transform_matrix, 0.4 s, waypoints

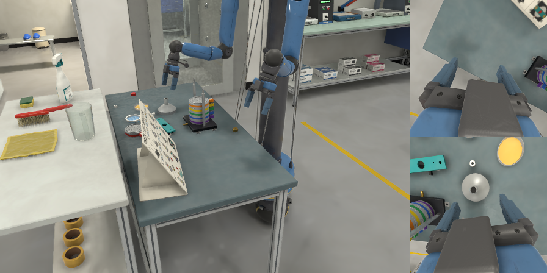R 467 -349 150, 29 -6 -96, -20 -98 0, 94. L 548 318 226, 43 -6 -90, -14 -99 0, 93. Base. Camera 1662 1077 822, -63 -61 -48, -68 73 -2
right matrix: 0.936 -0.203 0.289 0.467 -0.195 -0.979 -0.057 -0.349 0.295 -0.003 -0.956 0.150; gripper: 0.094
left matrix: 0.891 -0.137 0.433 0.548 -0.123 -0.991 -0.061 0.318 0.437 0.001 -0.899 0.226; gripper: 0.093
base: 0.000 0.000 0.000

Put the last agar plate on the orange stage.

right matrix: 0.931 -0.144 0.335 0.557 -0.137 -0.990 -0.047 -0.476 0.339 -0.003 -0.941 0.092
left matrix: 0.891 -0.137 0.433 0.548 -0.123 -0.991 -0.060 0.318 0.437 0.001 -0.899 0.225
